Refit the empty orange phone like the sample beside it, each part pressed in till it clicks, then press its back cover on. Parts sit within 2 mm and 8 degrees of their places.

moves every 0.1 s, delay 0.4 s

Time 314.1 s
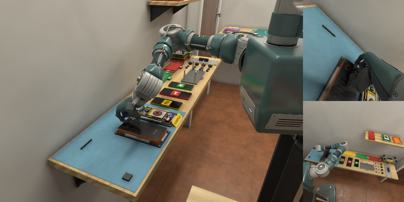C529 R476628430510599512412503548010t518529607i518563609m506545563r490543556l478541551e520555487

Rt501506497i501494497
R501499499t500499500i500499500
R501498499i500501500
R501497499t500498500i500502500
R501494499t500497500i500503500
R505492497t499498500i499504500m500499504r500499504l500499502
R528495487t500500499i499502499m500498507l501497503
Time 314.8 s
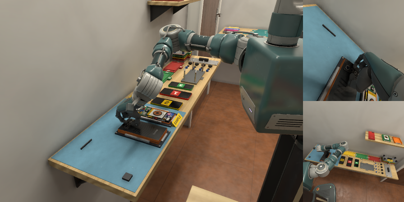C529 R476628430510599512412503548010t518529607i518563609m506545563r490543556l478541551e520555487

R548500478m500498507r500498507l501498505e493502493
R540501481m500499507l500499503
Rm500500505r500501503l500500502
Rr500500502l500500502
R500500500r500500502
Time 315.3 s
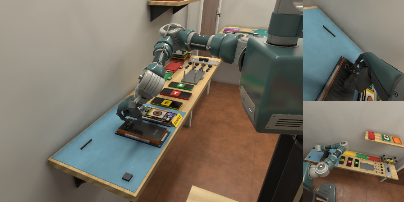C529 R478626429510599512412503548015t517526607i518567609m506545565r490542558l478541552e520555487

R501501499l501500502
R502504499501499501500m500500501l501500502
R502508499501499502500r500499501
R502508498501500502500
R501507498
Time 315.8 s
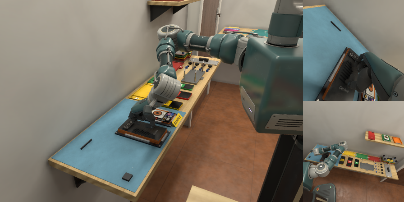C529 R490626424510599512412503548013t517527606i517567608m506543574r490541564l478539558e518555485

R500505499
R501506500i500500501
R502513499
R503520499
R503520499t500502500i500499501
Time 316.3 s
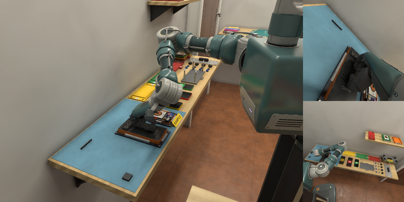C529 R491629423507599513412500548013t517527606i517567607m506543574r490540566l479539560e517557484

R502519499t501505501i501495501m500500497r500500498l500501498
Rt501510499i501489498r500500497l501500497
Rt502515497i502484496m500500497r500500497
R503516499t502514497i502485496m500500498r500500498l501500498
R503503499t502506500i501493500m500500499l500501500
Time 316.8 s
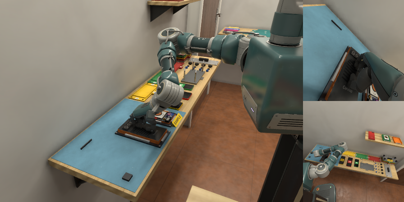C529 R491630423505599513412498548013t517528604i518568605m506543574r490540566l479539560e518559484

R500489502t502494504i498507505m500500502r500500502l500500501e502491503
R500475507499500500500t500486506i497513506l500500503e509482512
R502462513497500502500t500485506i498513505l500500502e520476522
R504449521494500504500t500492502m500500502r500500502l500500502e535473533
R503441526492500504500t500497500e548473541
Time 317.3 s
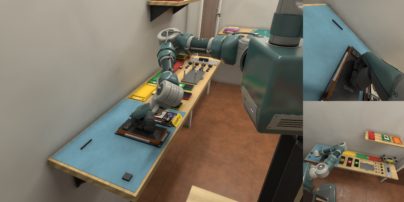C529 R491631423506599512412500548000t517539601i520556601m506543570r490540562l479539556e518559484

R502448524493500504500e546481534
R501463517495500503500e535489523
R500482508e519495512
R500494502499500500500
hold
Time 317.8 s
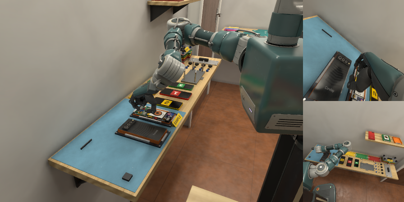C529 R491610431503600505412500548016t517525607i517570608m506543574r490540566l479539559e531548496

R501500499
hold
hold
hold
hold
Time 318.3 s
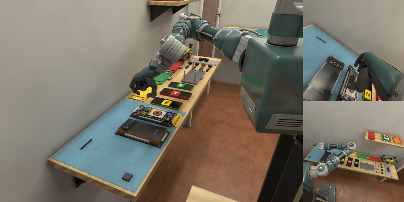C529 R491601436500600499412501548017t517525606i517570608m506543574r490540566l479539560e540544502

hold
hold
hold
hold
hold
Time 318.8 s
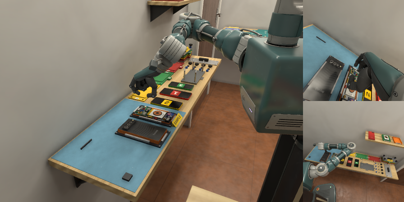C529 R491601436500600500412500548017t517525606i517570608m506543574r490540566l479539560e540544502

hold
hold
hold
hold
hold
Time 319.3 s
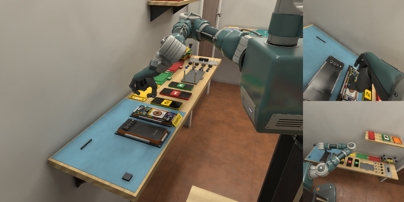C529 R491601436500600500412500548017t517525606i517570608m506543574r490540566l479539560e540544502

done
